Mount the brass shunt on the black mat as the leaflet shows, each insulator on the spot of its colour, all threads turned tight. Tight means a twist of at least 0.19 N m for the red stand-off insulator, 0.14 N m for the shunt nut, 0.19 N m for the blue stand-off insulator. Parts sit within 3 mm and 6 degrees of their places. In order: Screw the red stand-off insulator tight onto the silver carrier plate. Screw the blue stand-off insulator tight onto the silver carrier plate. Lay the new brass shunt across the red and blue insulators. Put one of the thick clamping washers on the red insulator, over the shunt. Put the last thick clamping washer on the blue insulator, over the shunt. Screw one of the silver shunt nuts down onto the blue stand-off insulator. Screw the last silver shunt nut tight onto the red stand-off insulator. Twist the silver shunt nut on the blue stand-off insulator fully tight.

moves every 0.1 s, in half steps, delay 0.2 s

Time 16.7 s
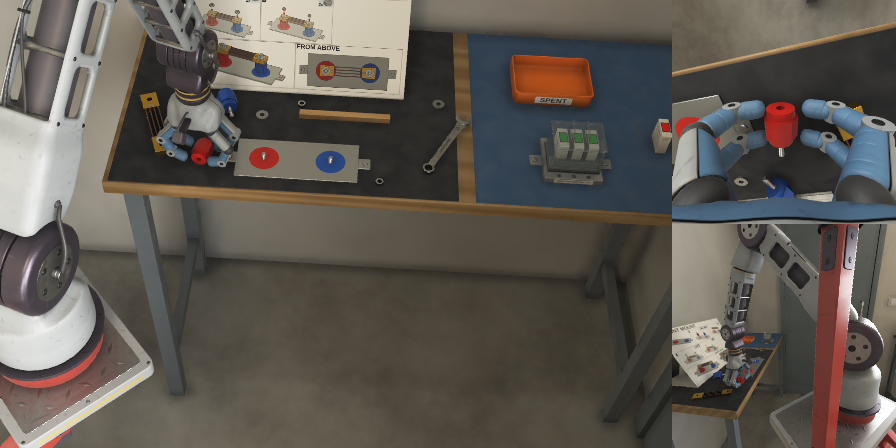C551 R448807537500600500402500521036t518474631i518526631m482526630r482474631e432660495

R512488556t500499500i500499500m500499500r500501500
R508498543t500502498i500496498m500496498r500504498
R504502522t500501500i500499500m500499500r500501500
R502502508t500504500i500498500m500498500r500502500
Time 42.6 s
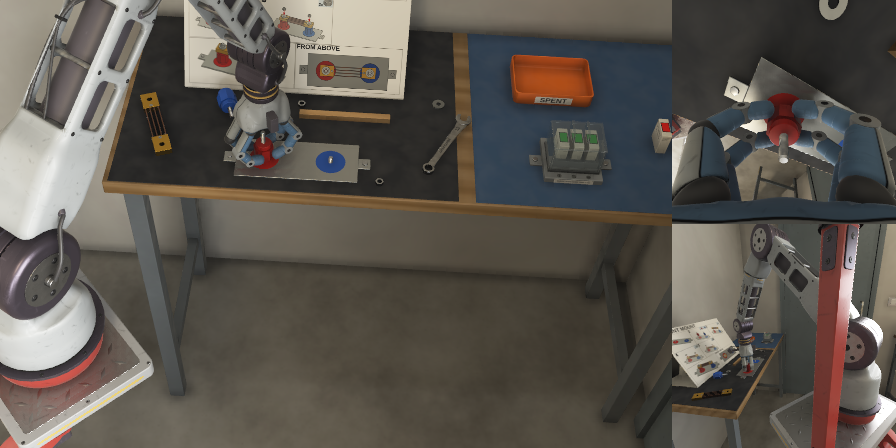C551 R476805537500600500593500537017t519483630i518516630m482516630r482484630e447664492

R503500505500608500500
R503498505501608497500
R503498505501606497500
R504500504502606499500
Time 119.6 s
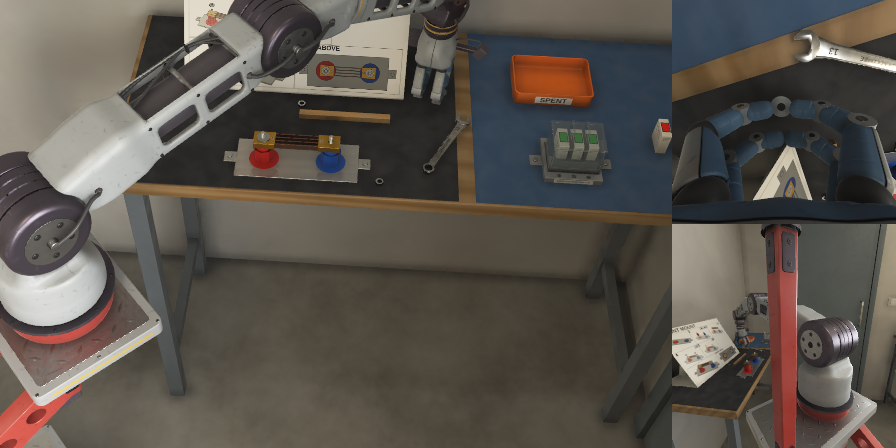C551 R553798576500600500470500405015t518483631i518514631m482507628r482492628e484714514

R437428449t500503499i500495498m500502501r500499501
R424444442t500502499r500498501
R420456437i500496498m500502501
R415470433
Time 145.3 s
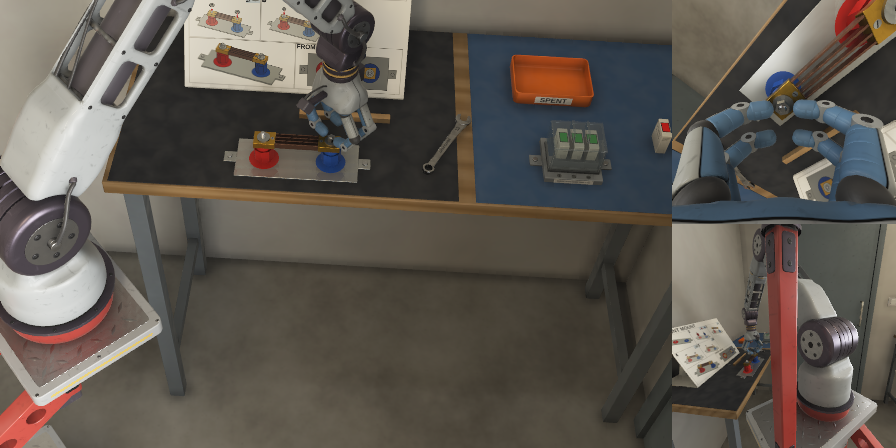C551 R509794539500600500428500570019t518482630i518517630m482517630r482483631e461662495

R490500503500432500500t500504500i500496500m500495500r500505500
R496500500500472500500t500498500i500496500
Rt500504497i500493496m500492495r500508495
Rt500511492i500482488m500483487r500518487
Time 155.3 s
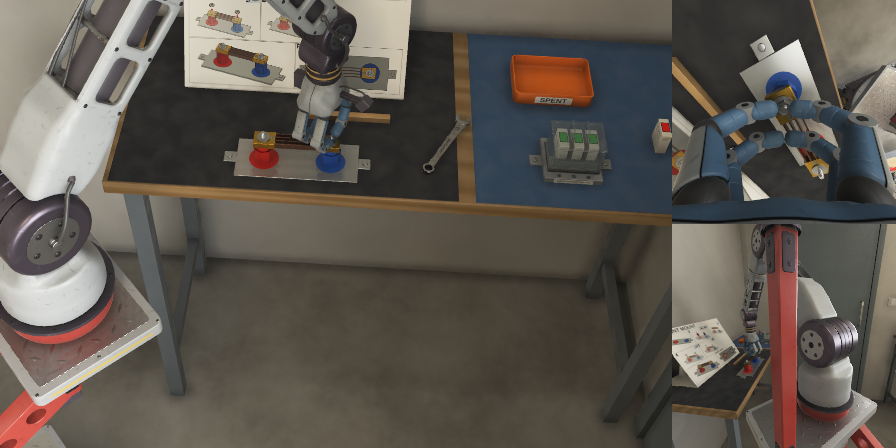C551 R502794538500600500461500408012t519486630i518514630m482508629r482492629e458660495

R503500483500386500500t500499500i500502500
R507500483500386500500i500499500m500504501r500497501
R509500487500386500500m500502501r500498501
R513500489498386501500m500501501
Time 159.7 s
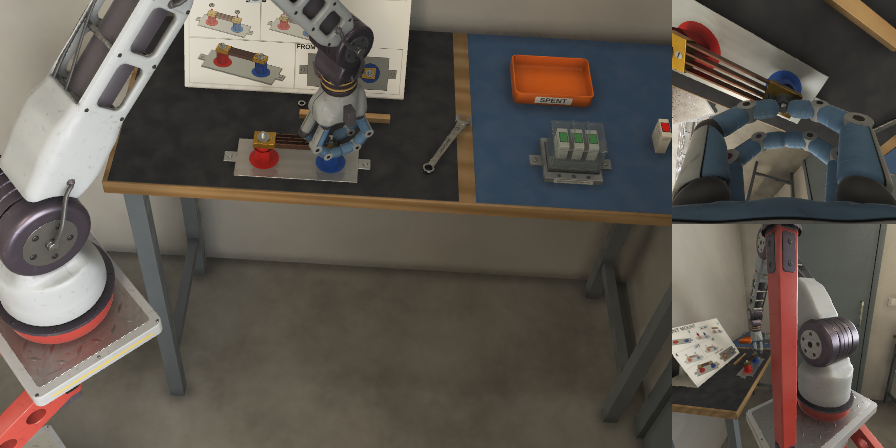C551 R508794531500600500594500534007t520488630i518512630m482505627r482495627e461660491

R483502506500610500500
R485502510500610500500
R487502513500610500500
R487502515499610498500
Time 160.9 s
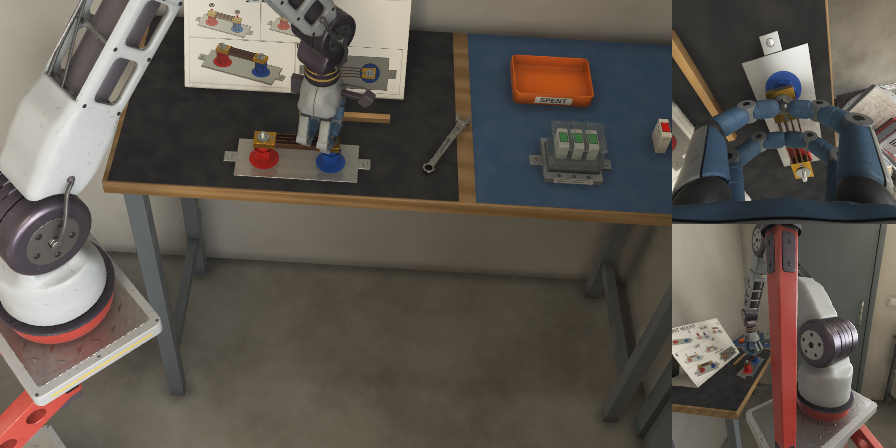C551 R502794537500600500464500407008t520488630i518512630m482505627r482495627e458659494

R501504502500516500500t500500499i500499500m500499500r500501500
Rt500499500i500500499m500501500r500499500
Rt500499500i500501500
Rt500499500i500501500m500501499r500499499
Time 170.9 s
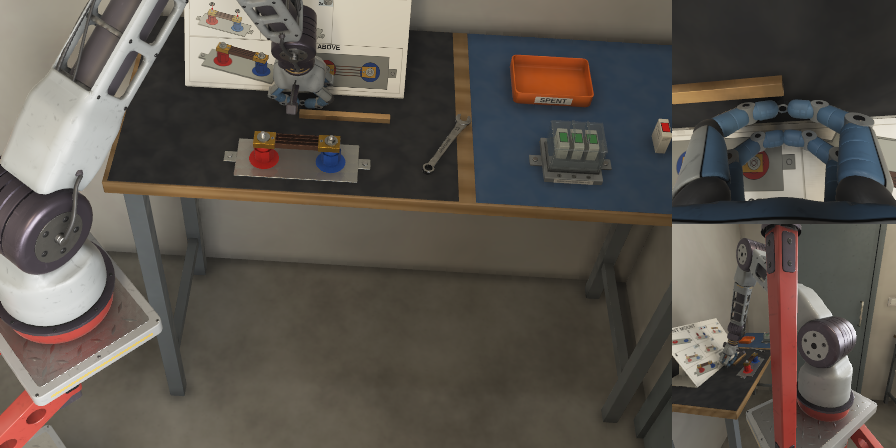C551 R493806577505592539401500512007t518488631i518511631m482505630r482493630e457670510

R489472474
R488474472
R492486484
hold
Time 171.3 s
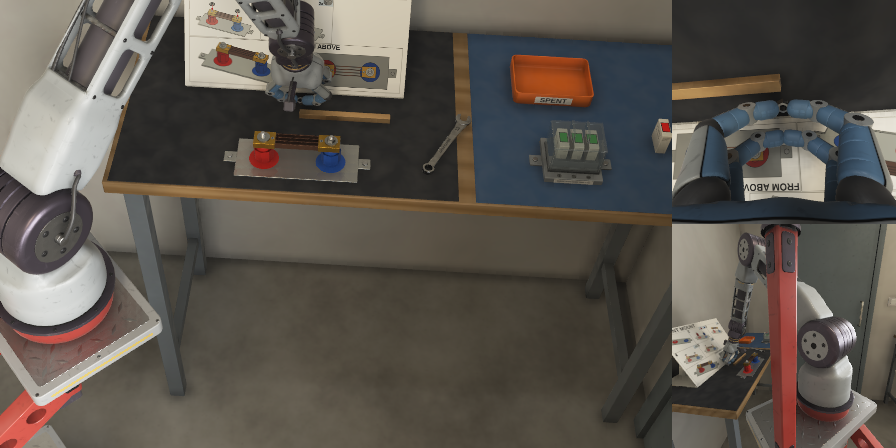C551 R491801574505592539401500512007t518488631i518511631m482505630r482493630e455667507

R500500500
hold
R500498500498500501500
R498492496494508501500
R497484495487518502500
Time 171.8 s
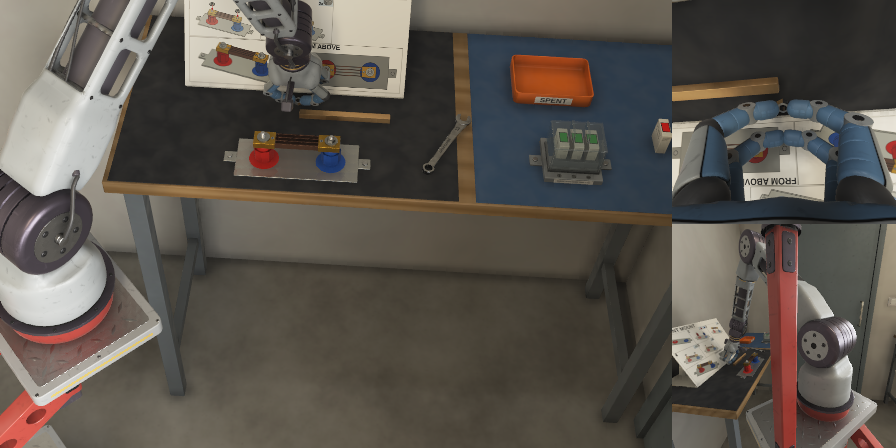C551 R491801573505592539401500512007t518488631i518511631m482505630r482493630e455665506

R495478489484528504500
R495476485484534504500
R492472479486538503500
R491474473487542504500
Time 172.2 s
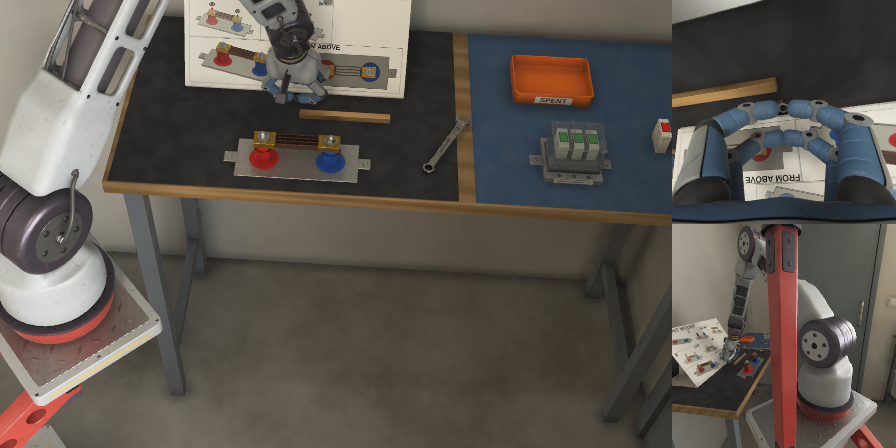C551 R490798571507595531403499523007t518488631i518511631m482505630r482493630e452663506

R491476469489544505500
R490480467493546504500
R490480467496546502500
R489482465498546501500
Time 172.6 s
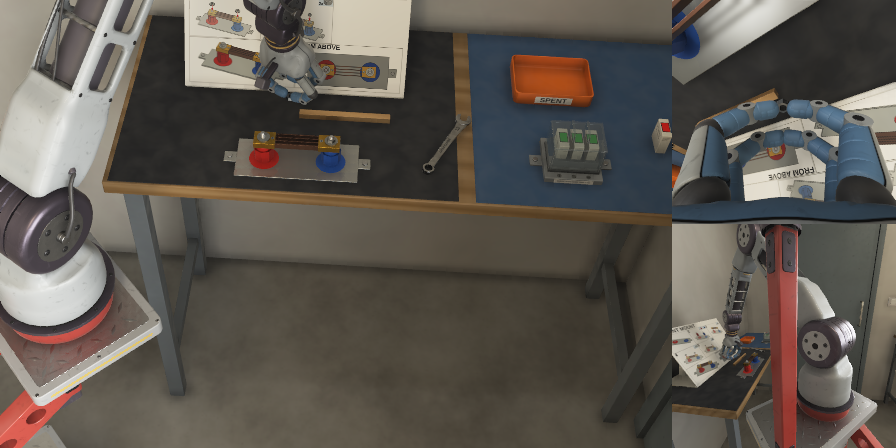C551 R489793566511597520413500549007t518488631i518511631m482505630r482493630e447659503

R488484463502544499500
R488486462504544498500
R488488462504546496500
R488490463505546493500
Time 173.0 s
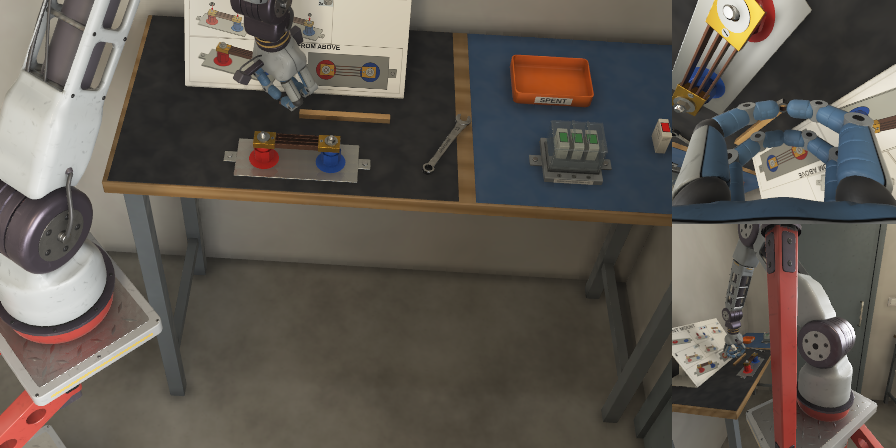C551 R487789558516598514433500574007t518488631i518511631m482505630r482493630e443654500

R487492464504544489500
R486494462504544489500
R485496461504542487500
R487498460504538485500
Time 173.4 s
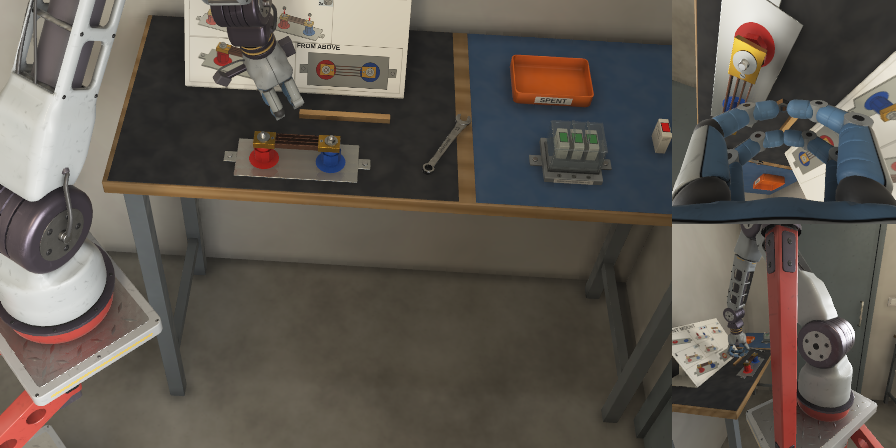C551 R484787550525596511460500592007t518488631i518511631m482505630r482493630e438650496

R487502464503528487500
R488504468502514490500
R489506474503504492500
R492508479
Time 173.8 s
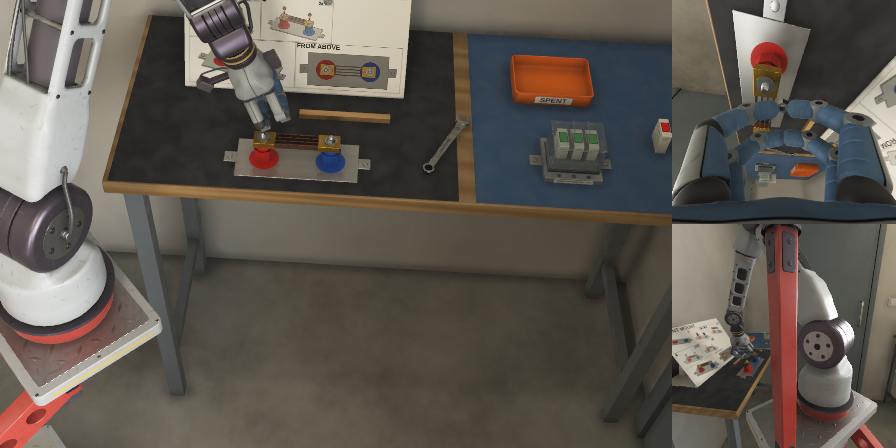C551 R482786542536593506484500599007t518488631i518511631m482505630r482493630e434648494

R496506487499500498500
hold
hold
hold
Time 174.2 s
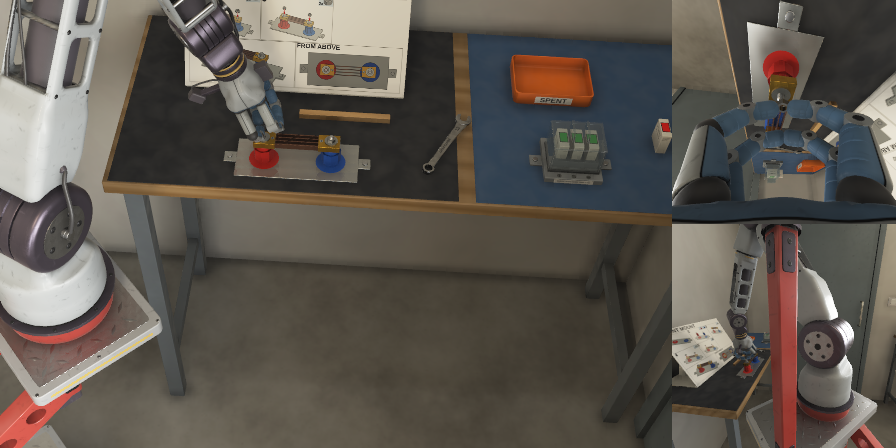C551 R480787538540591506486500599007t518488631i518511631m482505630r482493630e433647494

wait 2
R500502500
R503502501
R503504501
R502506499
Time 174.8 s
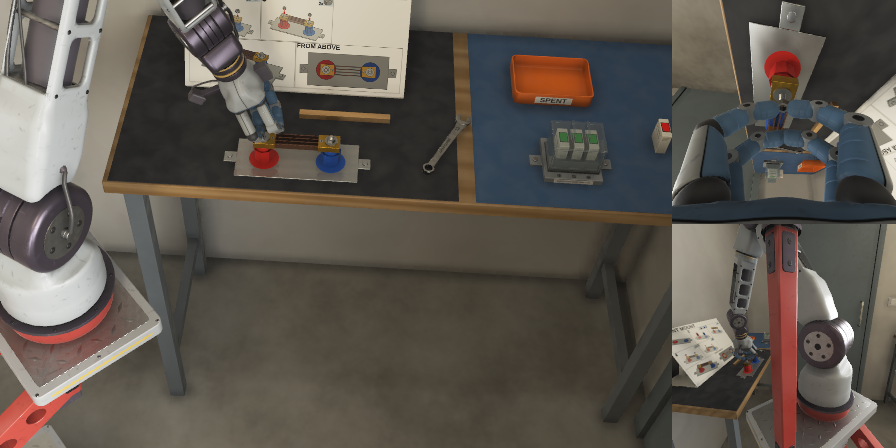C551 R480788538540591505486500599007t518488631i518511631m482505630r482493630e433647494

R500508500
R500510500
R500512500
R500514500
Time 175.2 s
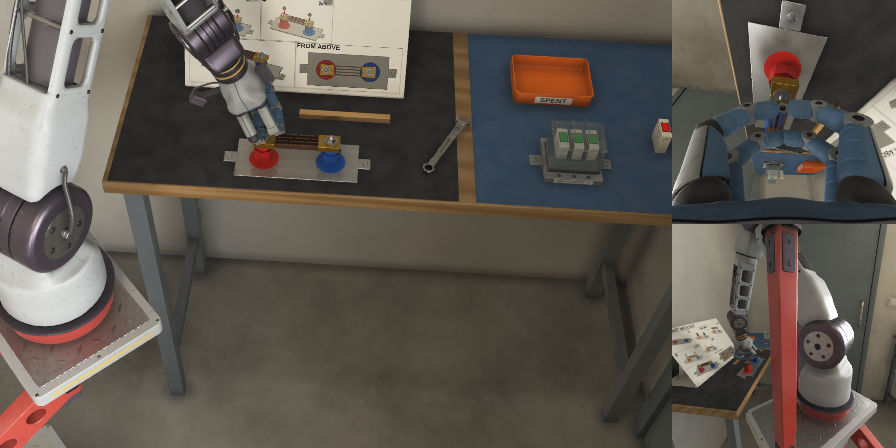C551 R481789538540591505486500599007t518488631i518511631m482505630r482493630e434648495

R500512500t500505497m500494497
hold
R500510500
hold
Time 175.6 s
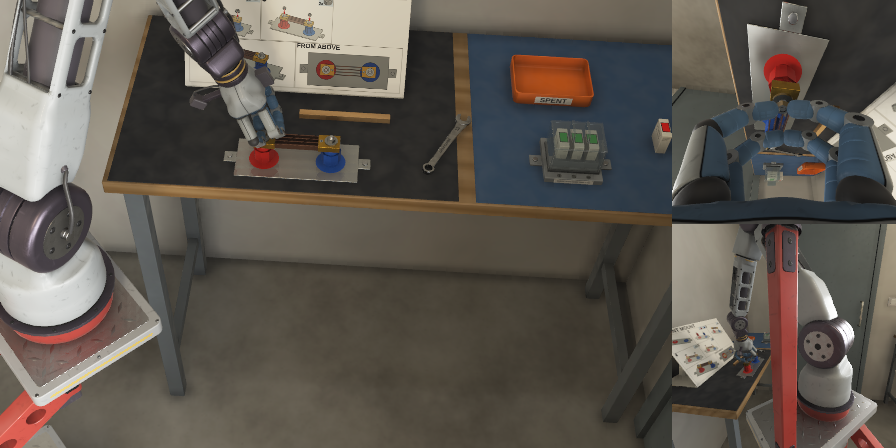C551 R481791538540591506486500599008t518488629i518511630m482505630r482493630e434649496

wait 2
R501506502t500502500i500497500m500497499r500503499
Rt500499500i500499500m500499500r500501500
R501504502i500501500m500501500r500499500
Rt500499500
Rt500499500i500502500m500501499r500499499
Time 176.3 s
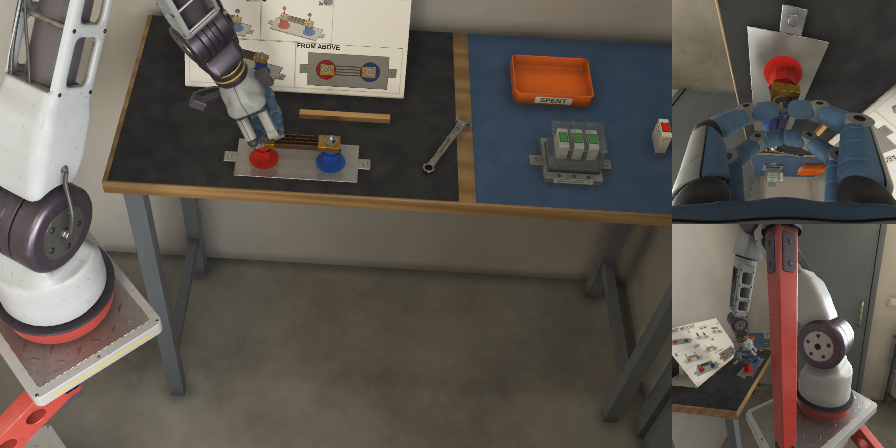C551 R480791538540592505486500599008t518487629i518511630m482505631r482493631e435649496

Rt500498500i500502500m500501499r500499499
Rt500494501i500505500m500505500r500495500
Rt500493501m500509500r500492500
Rt500496501m500509500
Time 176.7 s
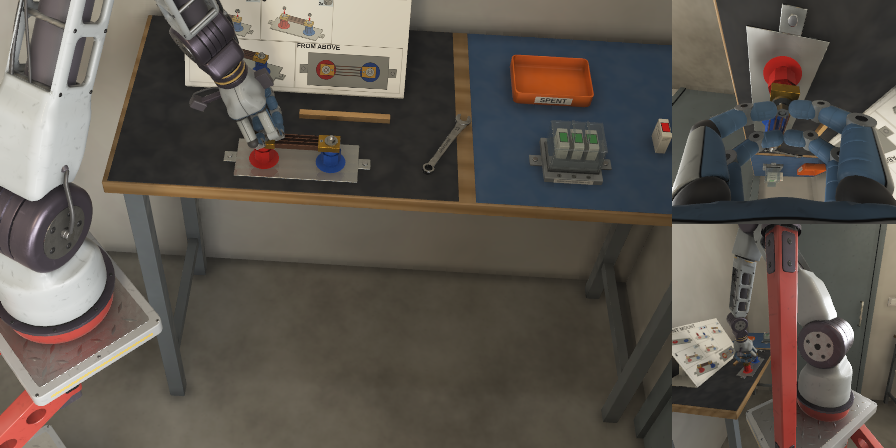C551 R480791538540591505486500599011t518486629i518513630m482507630r482491630e435650497

Rt500500501i500501501
Rt500503501
hold
Rm500501500
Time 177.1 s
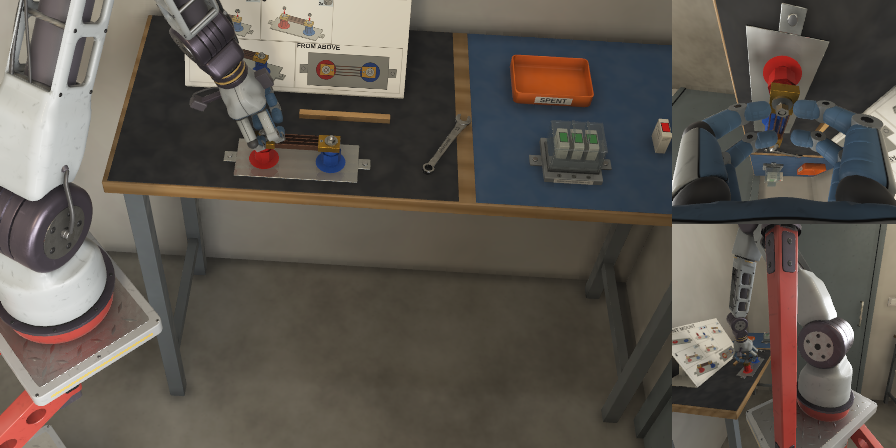C551 R481791538540591505486500599021t518480630i518517630m482516630r482484630e435650497

Rr500499501
R502500499498500505500
R504502498497502517500
R506502499498500523500
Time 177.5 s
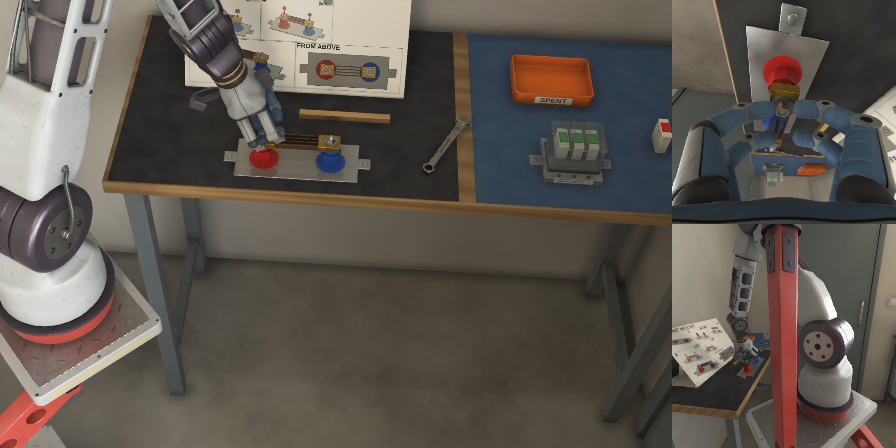C551 R480791538540592505486500599018t518483631i518517631m482517630r482483630e435650497

R506502504497494526500
R504502504495488525500
R504502504495484525500
R503502505495474525500
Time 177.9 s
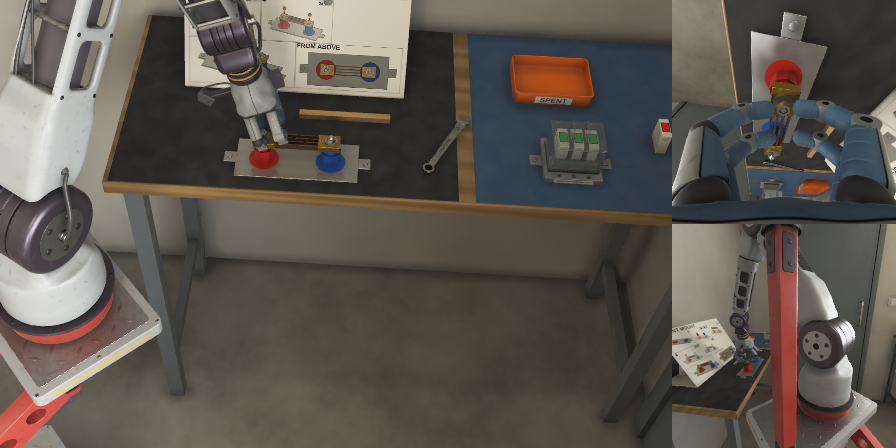C551 R481792538525597504484500599018t518483631i518517631m482517630r482483631e438650495

R501504506493460526500
R497504508491442522500
R494504510490422516500
R492502511494408510500
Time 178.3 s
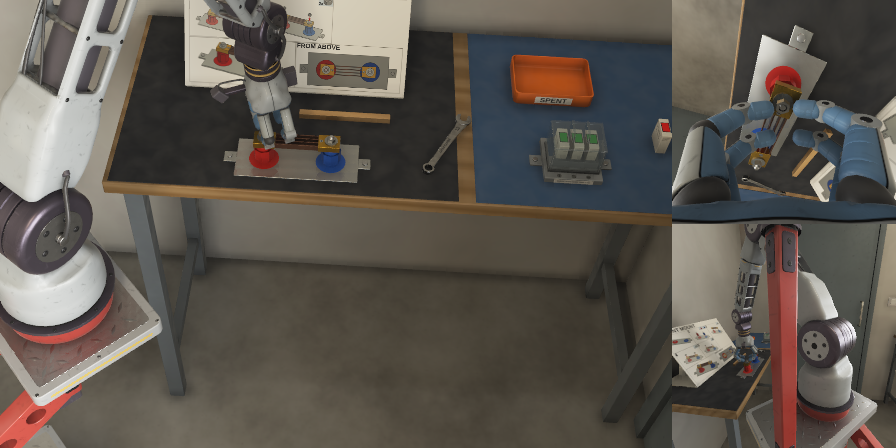C551 R481793539506600502463500593018t518483631i518517631m482517630r482483631e444652494

R490500512497400504500
R488500508498398501500
R485500505500398500500
R484500504500398500500
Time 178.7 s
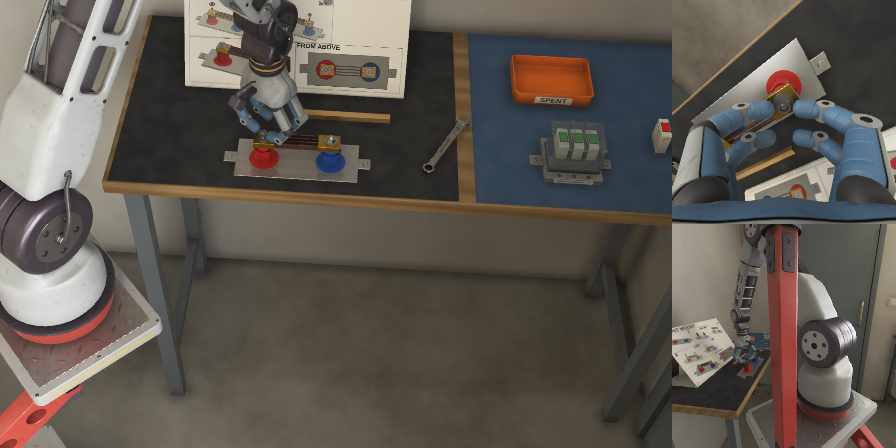C551 R479793541500600500414500551018t518483631i518517631m482517630r482483631e445654496

R484500499500396500500
R485500496500396500500
R486500494500398500500
R488500495500420500500t500504500i500496500m500497500r500504500
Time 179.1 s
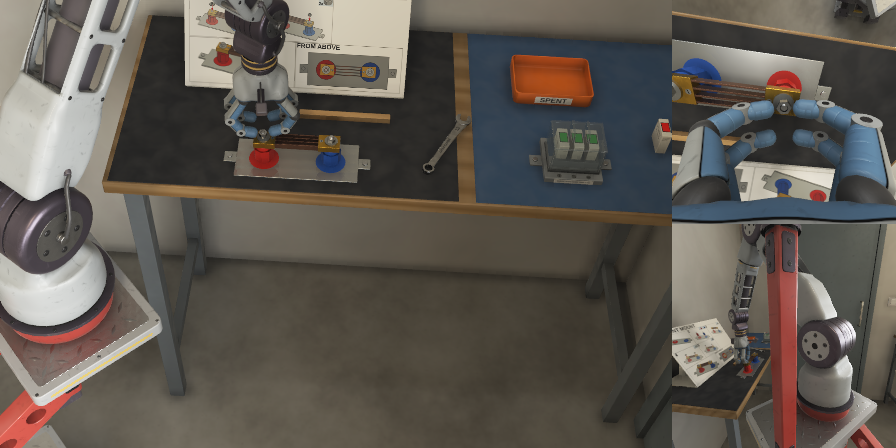C551 R476793541500600500402500480018t518483631i518517631m482517630r482483631e444653497

R494500496500458500500t500505500i500495500m500495500r500505500
Rt500505500i500495500r500506500
Rt500504500i500496500m500495500r500505500
Rt500500499i500498498m500499499r500502498
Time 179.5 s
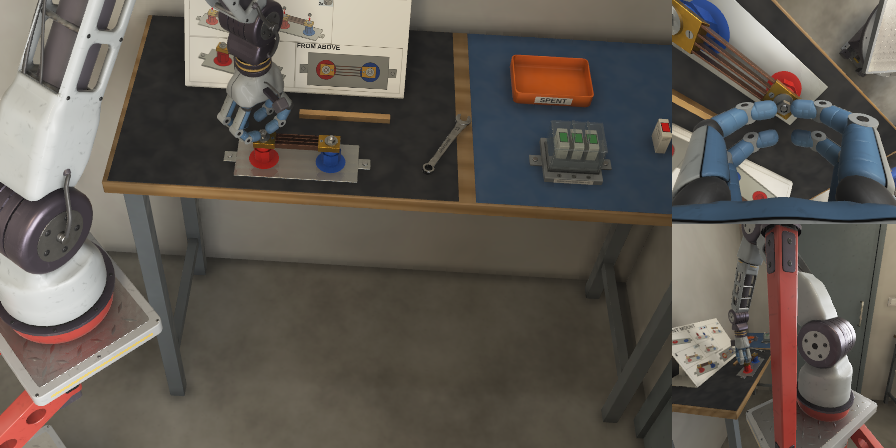C551 R474793541500600500421500439011t518487631i518514631m482514630r482486631e443652496

Rt500501498i500495497m500497498r500504497
hold
Rt500503498i500494497m500496498r500504498
Ri500494498m500497499
Rt500503499r500502500
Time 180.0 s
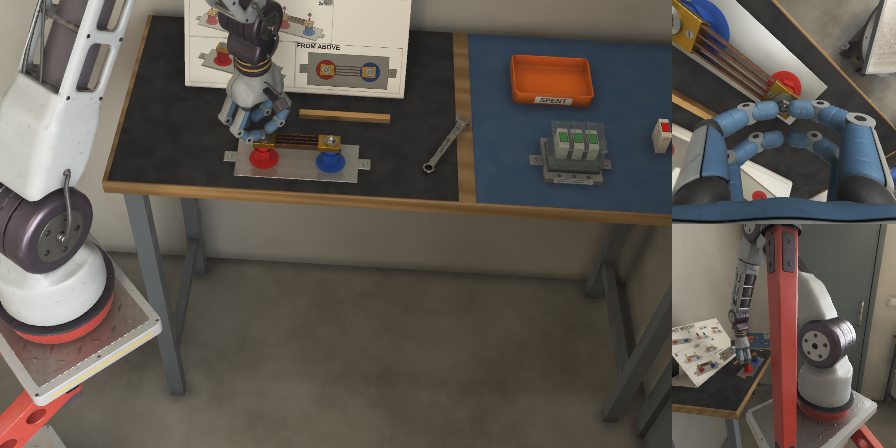C551 R474793541500600500421500439008t518488630i518512630m482509629r482492628e443652496

hold
R504500503500522500500
R510502506500562500500
R514502506500594500500i500494497
R518502505500606500500
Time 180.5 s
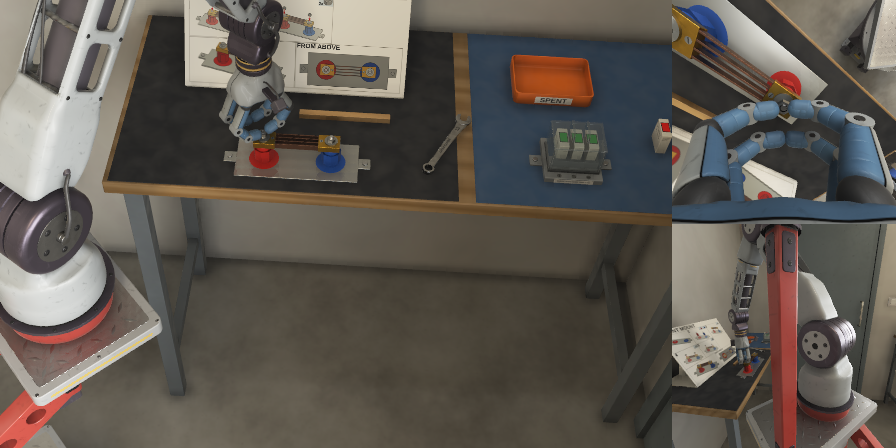C551 R474793541500600500418500443008t518488630i518512631m482508628r482494628e443652496

R519502502500608500500
R517502498500608500500
R516502496500608500500
R516502492500608500500
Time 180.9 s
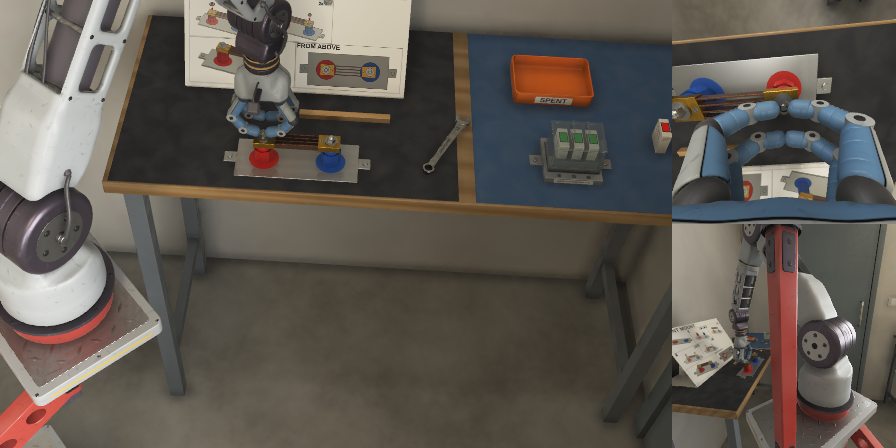C551 R477793541500600500401500510008t518488630i518512631m482508628r482494628e444653497

R514502488502608499500
R512502487502608499500
R508502485500608500500
R505502484500608500500
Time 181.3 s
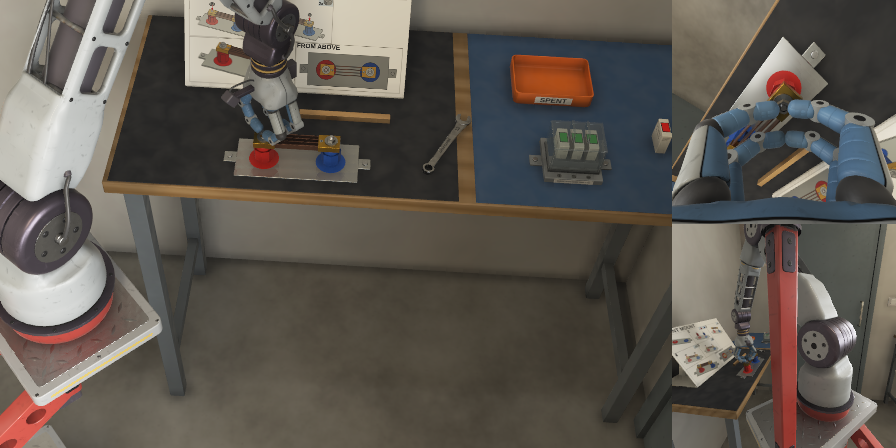C551 R480793540500600500443500582008t518488630i518512631m482508628r482494628e446653496

R503502483500608500500
R499502485500608500500
R496502484500608500500
R493502486500608500500
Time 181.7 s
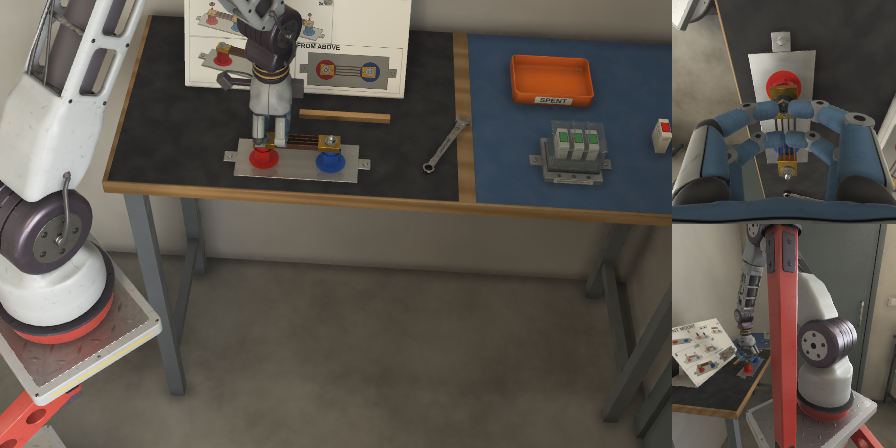C551 R481793536500600500517500599008t518488630i518512631m482508628r482494628e447653494

R491502487500608500500
R487502488500608500500
R487502491499608498500
R484502495499608498500
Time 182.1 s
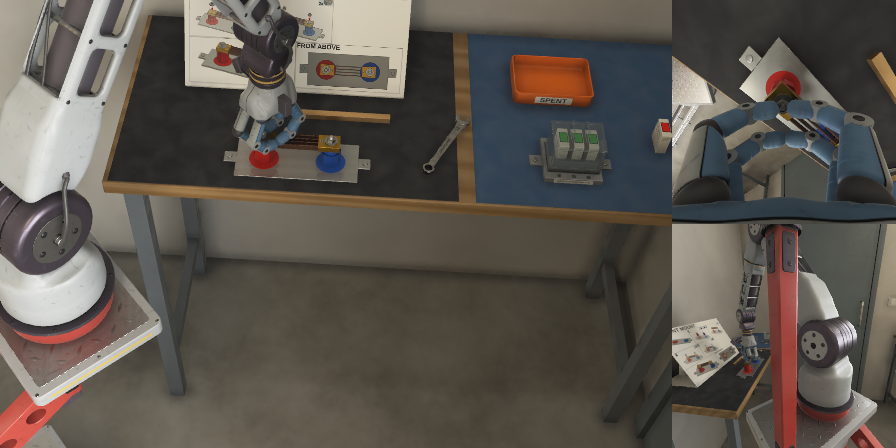C551 R479793534500600500581500559008t518487630i518511630m482508628r482494628e446652493

R483502497500608500500
R483502502500608500500
R484502504500608500500
R486502507500608500500
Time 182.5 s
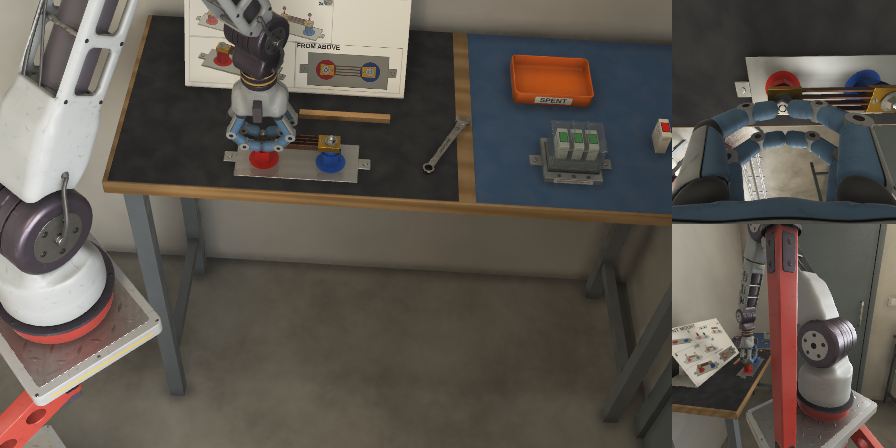C551 R476793533500600500599500487008t518487630i518511630m482508628r482494628e444651492

R487502509500608500500
R488502513500608500500
R492502515500608500500
R495502516500608500500
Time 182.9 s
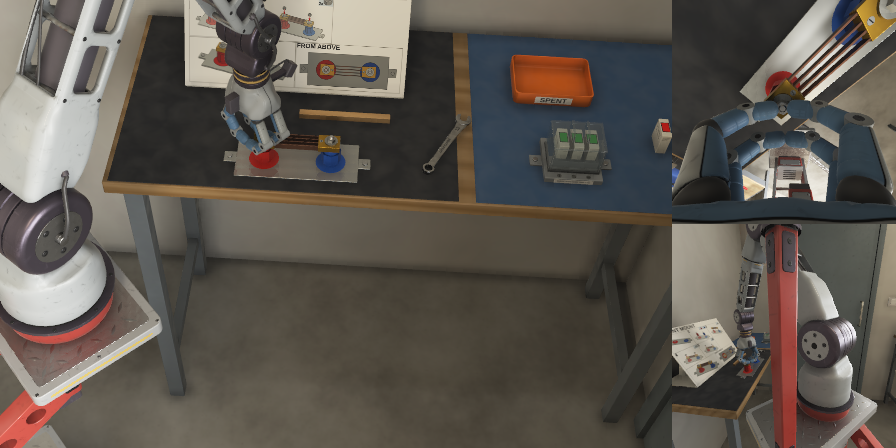C551 R473793534500600500562500421008t518487630i518511630m482508628r482494628e443650493

R497502517500608500500
R500502518500608500500
R503502514500586500500t500502500i500497499
R502502508500546500500t500499500i500499500m500499500
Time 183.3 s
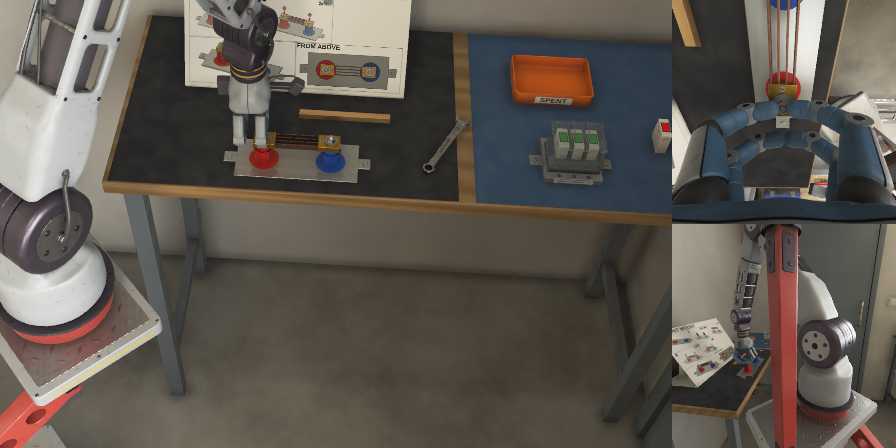C551 R472793537500600500499500400008t518487630i518511630m482508628r482494628e442651495

R502502504500516500500i500501500m500501500r500499500
hold
R498502496500478500500t500498500i500501500m500502500r500498500
R497502490500434500500i500501500m500502500r500498500
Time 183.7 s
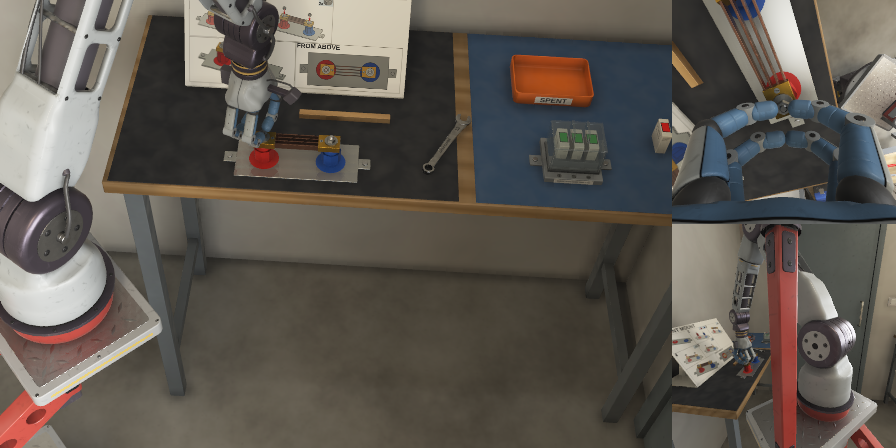C551 R473793539501600500460500408010t518487630i518513631m482509628r482493628e442652496

R499502485498400501500t500495500i500505500m500505500r500495500
R503500483498388501500t500497500i500505500
R505500482500386500500
R507500483501386502500i500501500m500503501r500495501
